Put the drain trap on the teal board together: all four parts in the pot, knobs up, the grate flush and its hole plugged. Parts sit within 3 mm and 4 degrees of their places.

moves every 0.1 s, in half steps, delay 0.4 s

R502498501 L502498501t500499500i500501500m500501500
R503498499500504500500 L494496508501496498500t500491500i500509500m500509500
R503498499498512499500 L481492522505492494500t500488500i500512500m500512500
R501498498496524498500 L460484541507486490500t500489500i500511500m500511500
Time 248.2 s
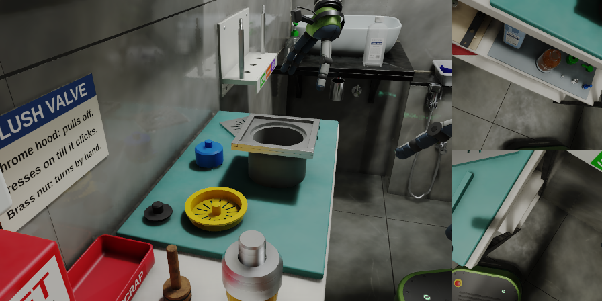C529 R542567461464592487468501595126t500425646i512574647m488574647e641506471 L557567344444582510499487599126t500575645i512426647m488426647e666508356

R501498498495534497500 L442476559509482486500t500489500i500511500m500511500
R501500498494542495500 L427468571509480486500t500489500i500511500m500511500
R503500499494544495500 L423462576511480487500t500489500i500511500m500511500
R500498500493546496500 L419460579510480489500t500489500i500511500m500511500
R501498498493546496500 L420462577510482489500t500489500i500511500m500511500
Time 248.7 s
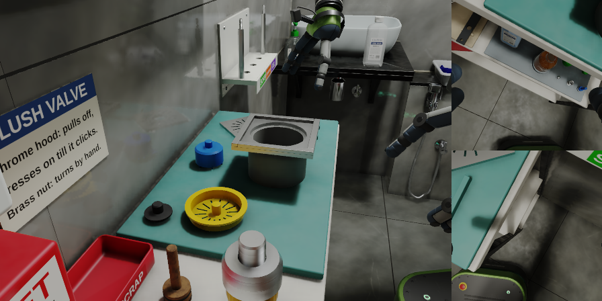C529 R541567461464593489476502597126t500425646i512574647m488574647e642506470 L553565348447584510494485599107t500563646i512439647m488439647e664508355

R501498498493540496500 L418462578509484491500t500489500i500511500m500511500
R501498498495532497500 L418466578507486490500t500489500i500511500m500511500
R503498499496522498500 L416468577506486492500t500496500i500504500m500504500
L414474576506486492500t500486497i500511498m500511498
L412478575509484491500t500495499i500504499m500504499
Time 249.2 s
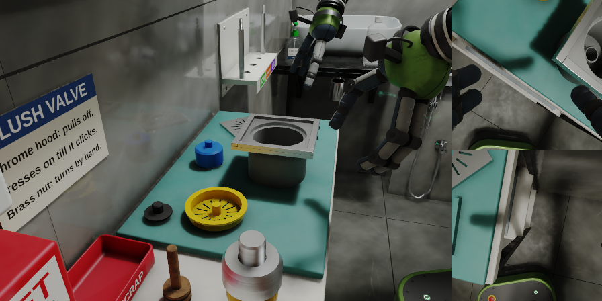C529 R541567461465594496507507599126t500425646i512574647m488574647e647507469 L537558363454588508478480595074t500546646i512455647m488455647e653506355

L412482575509484491500t500486497i500511498m500511498
L410488574509486491500t500504501i500498501m500498501
L410496574506486492500
L410506572506486492500
L411514568506486492500
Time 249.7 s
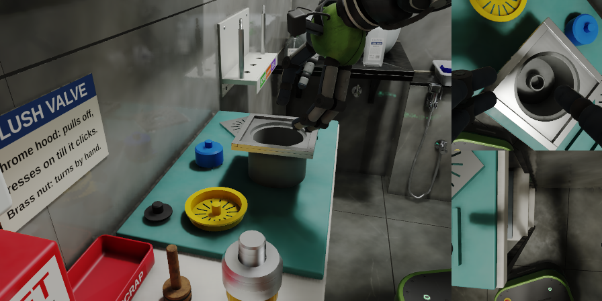C529 R541567461466594498519509598126t500425646i512574647m488574647e649507469 L519553379459591508467477591049t500532644i512467646m488467646e636502357

L420518559506486492500
L435520546505490494500
L459516529504492495500
hold
hold
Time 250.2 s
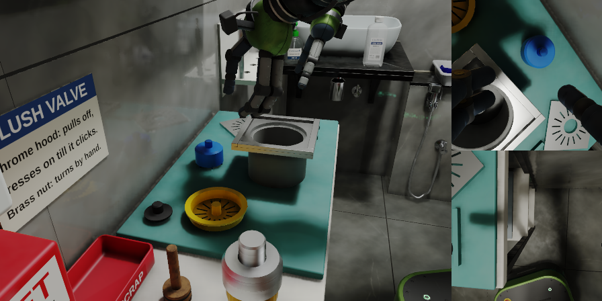C529 R541567461466594498519509598126t500425646i512574647m488574647e649507469 L500554394465593509456475586054t500536645i512465647m488465647e614490363

L504498500
hold
hold
hold
hold
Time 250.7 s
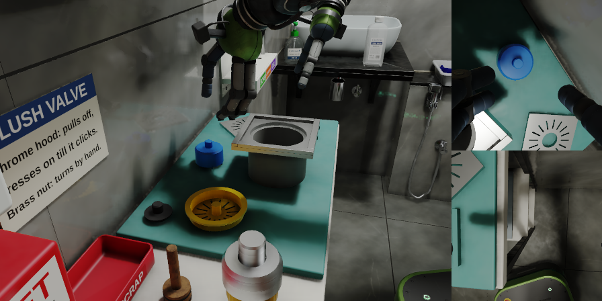C529 R541567461466594498519509598126t500425646i512574647m488574647e650507469 L492557399467594509451475584054t500536645i512465647m488465647e599476367

L505496498
L508494497
hold
hold
hold
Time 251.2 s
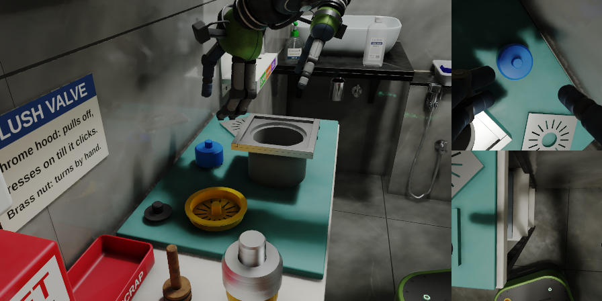C529 R541567461466594498519509598126t500425646i512574647m488574647e650507469 L492557399467594509452475584054t500536645i512465647m488465647e599476367

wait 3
Le497502501
hold
Re497512501 L504496500e503516499
Re497516501 Le505524498
Re497522501 Le507532499
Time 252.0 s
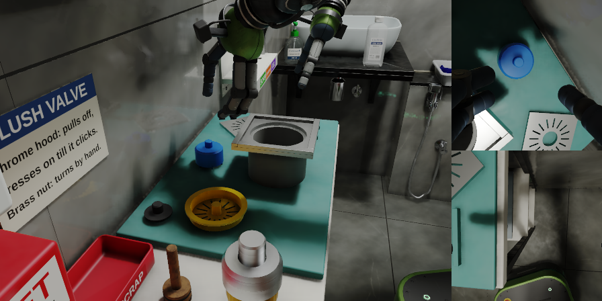C529 R541567461466594498519509598126t500425646i512574647m488574647e650507469 L493557399467594509452475584054t500536645i512465647m488465647e600477367

Re497526501 Le507534499
R502496501e497528501 Le507536499
Re497532501 L504496497e507540499
Re496534500 Le507542499
Re496538500 Le505544498
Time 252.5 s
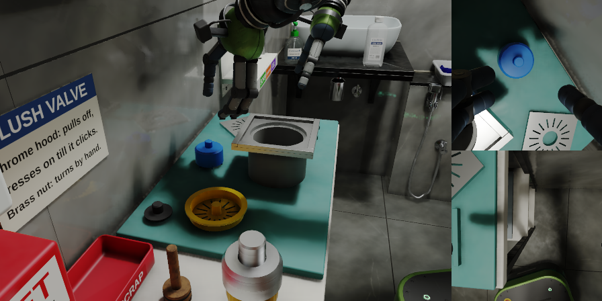C529 R541567461466594498519509598126t500425646i512574647m488574647e650510469 L493557399467594509452475584054t500536645i512465647m488465647e601481367

Re496542500 L503496499e505546498
Re493544501 Le504550500
Re493548501 Le503552499
Re491550500 Le503552499
Re490552502 Le500552500
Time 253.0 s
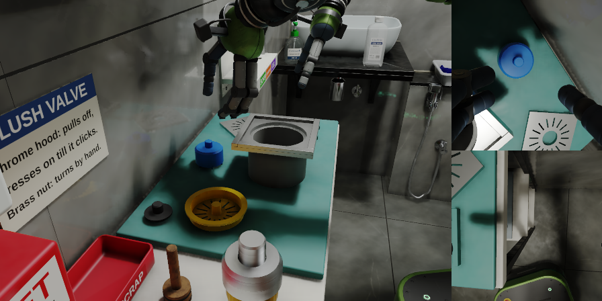C529 R541567461466594498519509598126t500425646i512574647m488574647e650516469 L493557399467594509452475584054t500536645i512465647m488465647e604490367

Re488552501 Le498552499
Re487552500 Le497552501
Re486552502 Le496550500
R501496498e484552501 Le496550500
Re483552503 Le493548501
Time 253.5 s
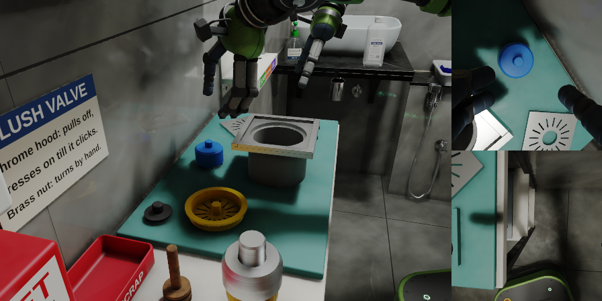C529 R541567461466594498519509598126t500425646i512574647m488574647e649526469 L493557399467594509452475584054t500536645i512465647m488465647e606502366

Re481552502 Le493548501
Re481552502 Le491546500
Re481552502 Le490546502
Re479552503 Le488544501
Re477550502 Le488544501
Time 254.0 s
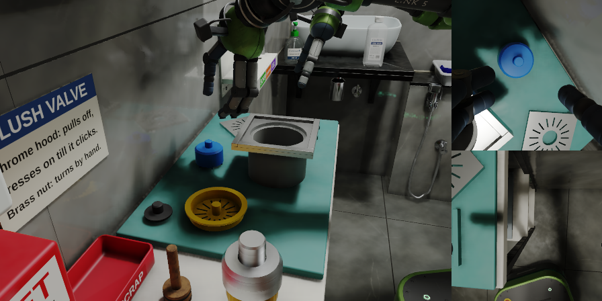C529 R541566461466594498519509598126t500425646i512574647m488574647e647537469 L493556399467594509452475584054t500536645i512465647m488465647e606513366

R503500499e477550502 Le488542501
Re474548503 Le488542503
Re474548503 Le486540502
Re472548502 Le486540502
Re471548504 Le486538502
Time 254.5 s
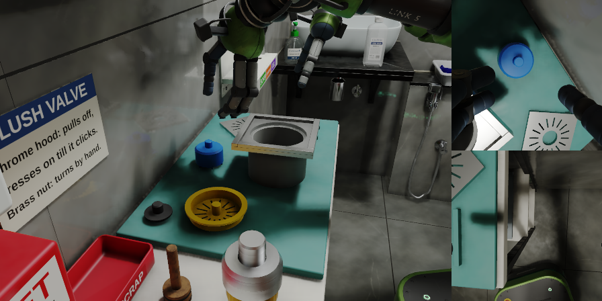C529 R541566461466594498519509598126t500425646i512574647m488574647e644547469 L493556399467594509452475584054t500536645i512465647m488465647e605523367

Re470546503 Le484538501
Re470546503 Le483536503
Re467546504 Le483536503
Re467546504 Le483536503
R503500499e465544503 Le481536502
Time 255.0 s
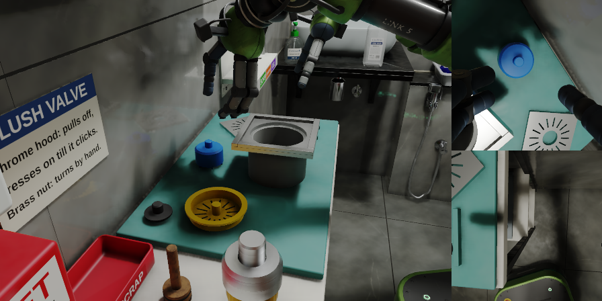C529 R541566461466594498519509598126t500425646i512574647m488574647e639557470 L493557399467594509452475584054t500536645i512465647m488465647e603532367

Re464544505 Le481534502
Re464542505 Le481532502
Re467536504 L503500499e483528503
Re471530504 Le486522502
Re474524503 Le488518501
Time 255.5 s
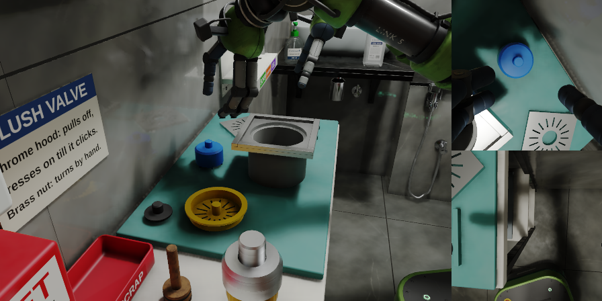C529 R541567461466594498519509598126t500425646i512574647m488574647e633567471 L493556399467594509452475584054t500536645i512465647m488465647e600540367

Re479520503 Le488516501
R503500499e481518502 Le488512501
Re483516503 Le490510502
hold
Re488510501 Le493506501
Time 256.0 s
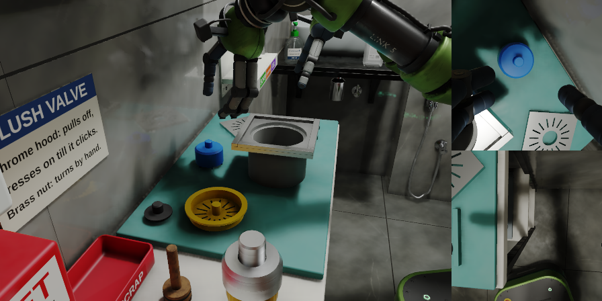C529 R541567461466594498519509598126t500425646i512574647m488574647e627574472 L493557399467594509452475584054t500536645i512465647m488465647e597546368

R503500499
hold
hold
hold
L496508498496498494500t500494500i500506500m500506500
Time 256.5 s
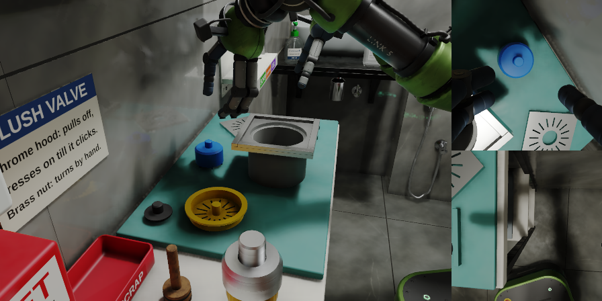C529 R541567461466594498519509598126t500425646i512574647m488574647e624577472 L493557399467594509452475584054t500536645i512465647m488465647e596549368

L491518500495496487500t500488500i500512500m500512500
L484532501492494476500t500488500i500512500m500512500
L479542501489494468500t500488500i500512500m500512500
L477548502488492461500t500497499i500503499m500503499
L478550500486492460500t500488496i500510497m500510497
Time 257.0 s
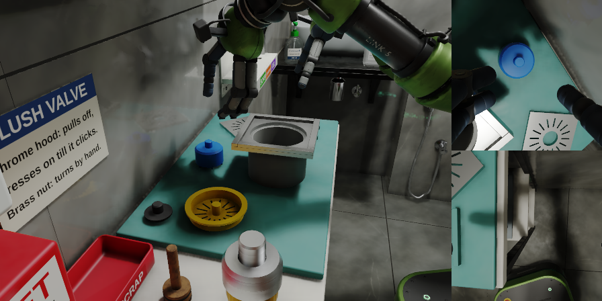C529 R541567461466594498519509598126t500425646i512574647m488574647e624578472 L493557399468594508451476584049t500534645i512467647m488467647e595549368

L481546502488492465500t500498500i500502500m500502500
L487540500490494471500t500490497i500508498m500508498
L494534499494496481500t500502502i500500501m500500501
L501532498t500495499i500504499m500504499
L504530497t500488495i500510497m500510497
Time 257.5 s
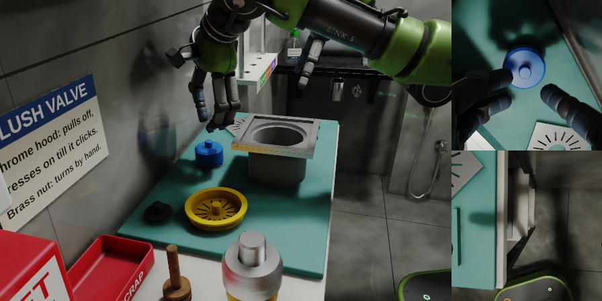C529 R541567461466594498519509598126t500425646i512574647m488574647e624578472 L488567399492600499443496582019t500518644i512482645m488482645e587535371

L503526499t500499500i500501500m500501500
L503518499500500500500t500506503i500496502m500496502
Lt500511505
Lm500494503
Lm500498501
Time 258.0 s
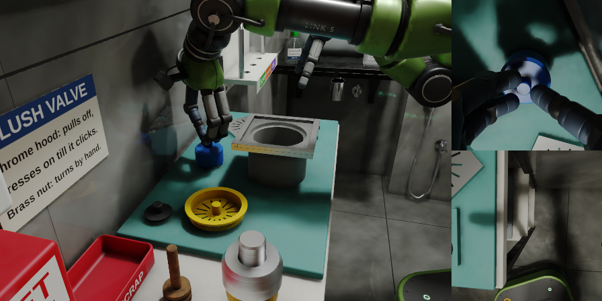C529 R541567461466594498519509598126t500425646i512574647m488574647e624578472 L487574399503600496441505581003t500509641i512489644m488489644e581522372

Lt500506502
Lt500506502
L505504498500498500500t500498501i500505500m500506499
L505500498500496500500m500506500
L505498498t500497501i500505500
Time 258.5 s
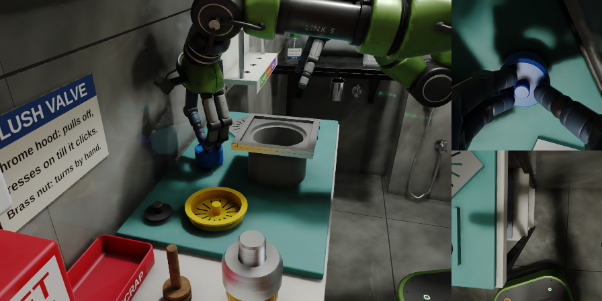C529 R541567461466594498519509598126t500425646i512574647m488574647e624578472 L486575399503600496441505581015t500515644i512483647m488483647e581521372

Lt500496500i500505500m500505500
Lt500496501i500505500m500500499
Lt500495500i500506499
Lt500499499i500502499m500503499
L504500497t500497498i500504498m500506499
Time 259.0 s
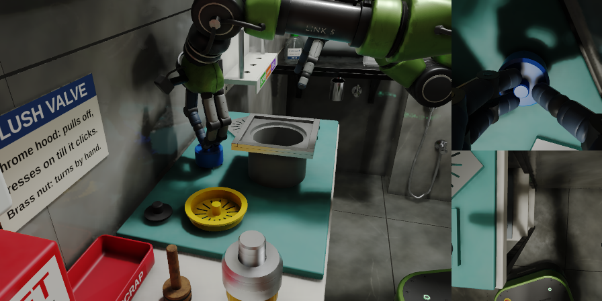C529 R541567461466594498519509598126t500425646i512574647m488574647e624578472 L486575399503600496440505580008t500513645i512487647m488487647e581522372

Lt500495497i500505497m500507498
L504498497500498500500t500496498i500504498m500505499
Lt500495498
hold
L504498500500500500500
hold
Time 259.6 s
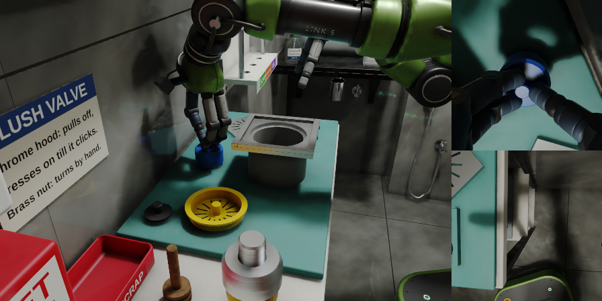C529 R541567461466594498519509598126t500425646i512574647m488574647e624578472 L487575399503600496440505580003t500510645i512491646m488489646e581522372

hold
L505480498501500503500
L505458498503500508500
L506432496506500521500
L512414495507500530500
L524398492509500536500
L535390488509500536500m500505498
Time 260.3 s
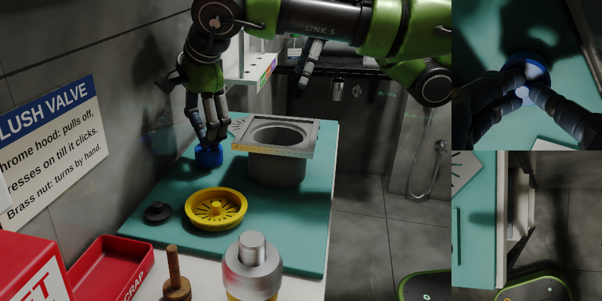C529 R541567461466594498519509598126t500425646i512574647m488574647e624578472 L487574399503600496439505579003t500510645i512491646m488490647e581522372

L550406484507500526500
L564432478m500506497
L586462470499500497500
L602484463495500482500
L606498460491500469500
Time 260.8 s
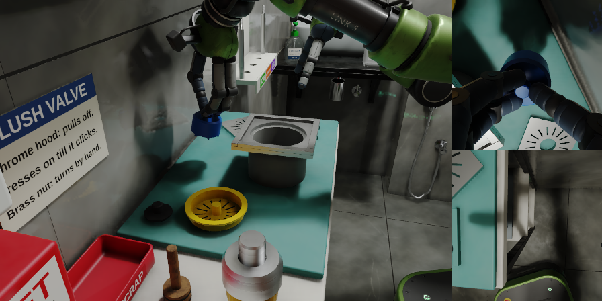C529 R541567461466594498519509598126t500425646i512574647m488574647e624578472 L489557398484599501440489579003t500510645i512491646m488490647e588537371

L598504463490500462500
L576510472491500464500
L552514481493500470500
L529510490
Lt500497499i500502500m500504499
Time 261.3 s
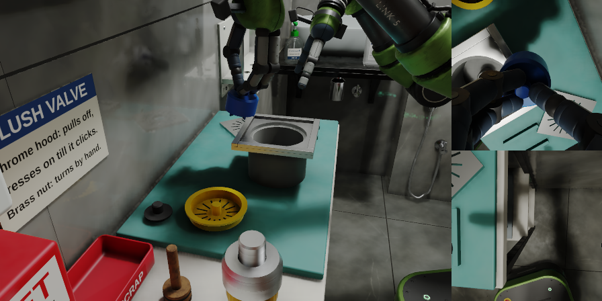C529 R541567461466594498519509598126t500425646i512574647m488574647e624578472 L505549393484599501440490579003t500510645i512491646m488490646e594547368

hold
hold
hold
hold
hold
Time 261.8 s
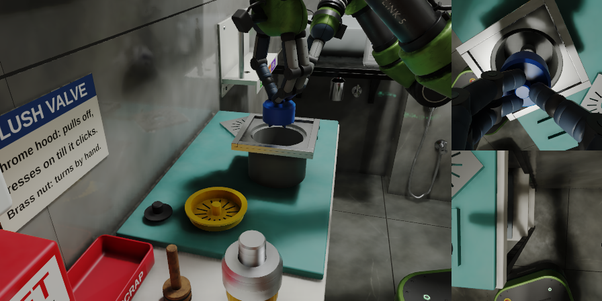C529 R541567461466594498519509598126t500425646i512574647m488574647e624578472 L516551389503600496439505579003t500510645i512490646m488490646e594547368

L501500498
L501502498
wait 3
L502520501
L500542500
L501570498
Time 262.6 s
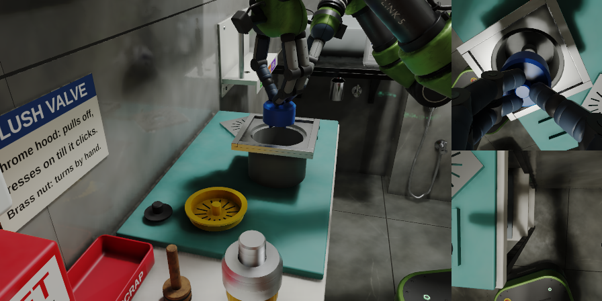C529 R541567461466594498519509598126t500425646i512574647m488574647e624578472 L516551389503600496440505579003t500511645i512490647m488490646e594547367

L501584498
L503584499
L503574499
L503556499
L503542499
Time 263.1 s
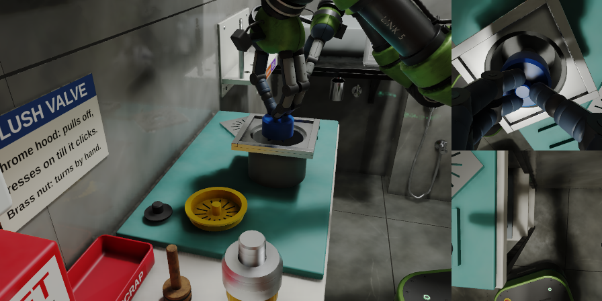C529 R541567461466594498519509598126t500425646i512574647m488574647e624578472 L516559389503600496440505579003t500511645i512490647m488490646e595549367

L503526499
L503514499t500498499i500502499m500503498
L503504499t500499500i500501500m500501500
Lt500501500i500499500m500499500
Lt500502500i500497500m500498500
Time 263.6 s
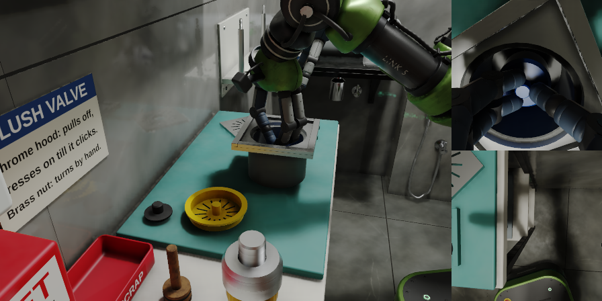C529 R541567461466594498519509598126t500425646i512574647m488574647e624578472 L516572389503600496440505579003t500511645i512490647m488490646e601555367

L503502499t500504500i500496500m500496500
Lm500497500
L503500499
Lt500504501
Lt500504501
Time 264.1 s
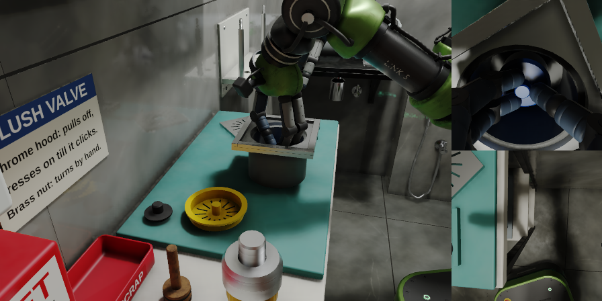C529 R541567461466594498519509598126t500425646i512574647m488574647e624578472 L516573388503600496439505579006t500511645i512489647m488488646e601556366

L502488501t500504501
L502468501t500505501
L500448500t500507501i500497500m500498500
L499434497498504504500t500503500
L493438488497510510500t500501500m500498500
L479452470495520520500t500499500
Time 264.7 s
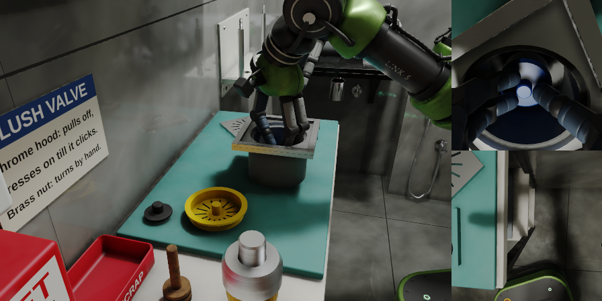C529 R541567461466594498519509598126t500425646i512574647m488574647e624578472 L516573388503600496440505579012t500515645i512486647m488486647e602556366

L465468454494528526500
L453484441492534530500t500499500
L447494434490536531500
L443500430487538527500
L438504426482540523500
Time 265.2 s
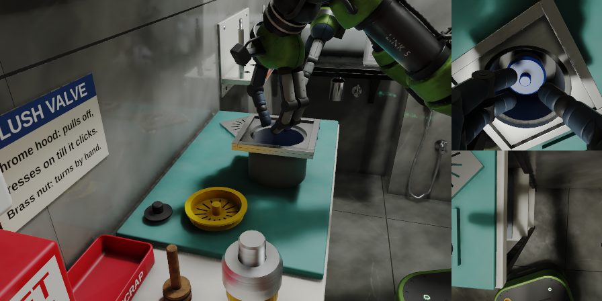C529 R541567461466594498519509598126t500425646i512574647m488574647e624578472 L514562386496600494445503583018t500519646i512483647m488484647e598552366

L436510422481542515500
L438526427480544508500
L445544435479544501500
L459554451481540498500
L476552468484532497500
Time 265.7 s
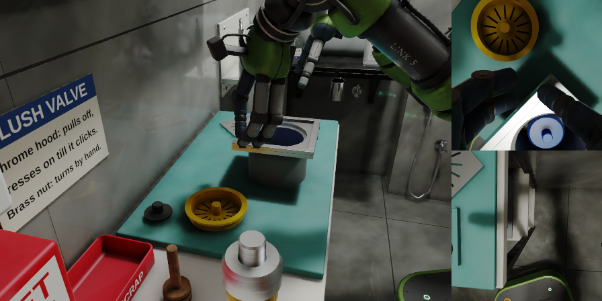C529 R541567461466594498519509598126t500425646i512574647m488574647e624578472 L501561372475596489469502595017t500518646i512483647m488484647e596551360

L489540486490522497500
L498524495
hold
hold
hold
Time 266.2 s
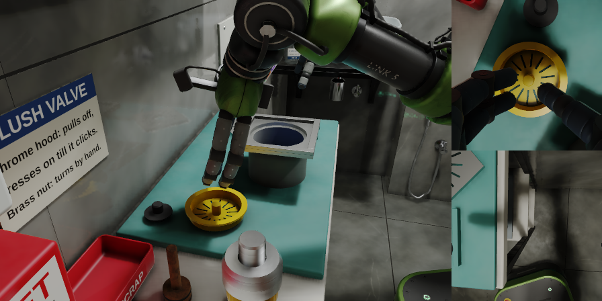C529 R541567461466594498519509598126t500425646i512574647m488574647e624578472 L491570361472595485496515599017t500518646i512483647m488484647e590543355

hold
L502502501500492500500
L502506501500484500500
L501514503500472500500
L501518503500464500500
L501522503500462500500
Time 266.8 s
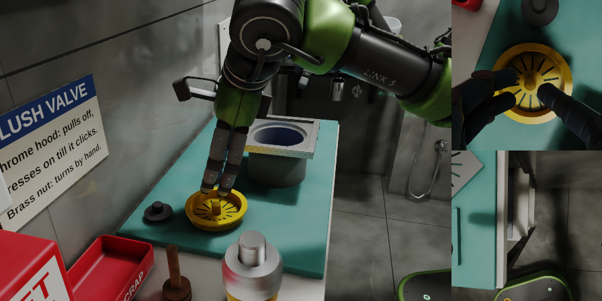C529 R541567461466594498519509598126t500425646i512574647m488574647e624578472 L491573361471595484499516599017t500518646i512483647m488484647e590543355

L501520503500462500500
L502520501499470502500
L502520501499480502500
L502524501
L502526501500496500500t500495500i500505500m500504500
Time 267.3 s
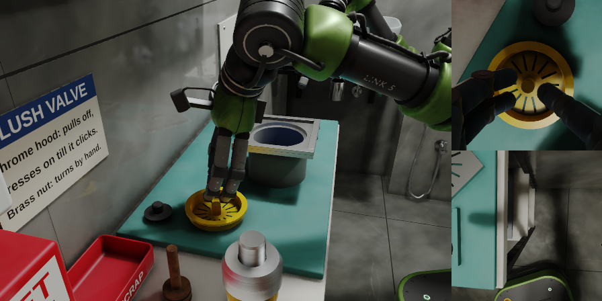C529 R541567461466594498519509598126t500425646i512574647m488574647e624578472 L491576361476595479478516596017t500518646i512483647m488484647e591544356

L503520499500496500500i500506500m500505500
L503512499500496500500t500495500i500506500m500505500
Lt500494500i500506500m500505500
Lt500495500i500506499m500505500
Lt500499500i500502499m500501500
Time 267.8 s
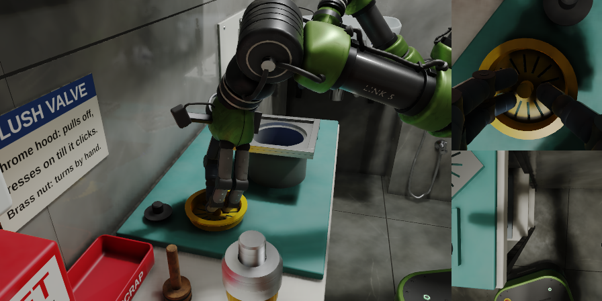C529 R541567461466594498519509598126t500425646i512574647m488574647e624578472 L491581361478595476467516593014t500516646i512485647m488485647e593547358

Lt500497498i500504498m500504498
Lt500494497i500506497m500506497
Lt500493497
L503502499i500506498
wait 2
L503482499
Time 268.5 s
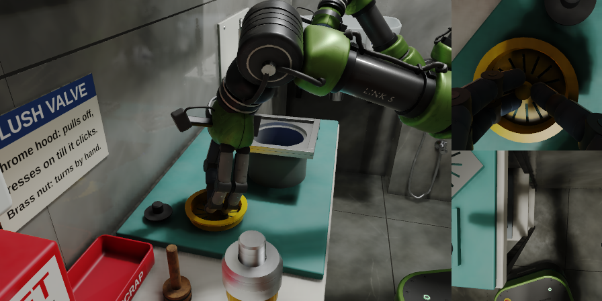C529 R541567461466594498519509598126t500425646i512574647m488574647e624578472 L491582361478594475466516592004t500511645i512491647m488489647e593547358

L503458499
L504422502t500494498i500505498
L508396506t500495498i500504498m500504498
L518384518
L528388529
L543414543i500503499
L557446557
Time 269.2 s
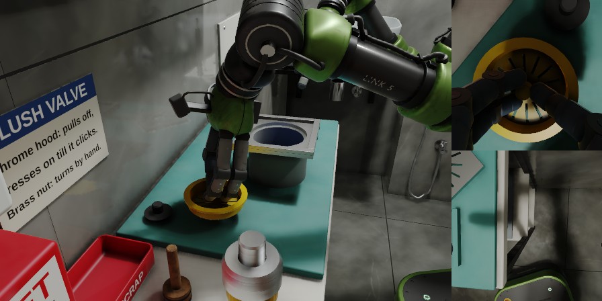C529 R541567461466594498519509598126t500425646i512574647m488574647e624578472 L491575361479595475466516592004t500511645i512491647m488490647e592546358

L571474573t500494498i500504499m500505499
L581488586t500495498
L587498591i500505498m500505498
L585504590t500494498i500506498m500506498
L571512574
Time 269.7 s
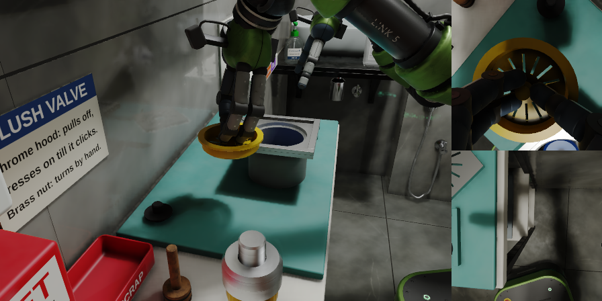C529 R541567461466594498519509598126t500425646i512574647m488574647e624578472 L498557369478594475466516593004t500511645i512491647m488489646e591544361

L552514552i500505498m500505498
L533512529t500495498i500503499m500504498
hold
hold
hold
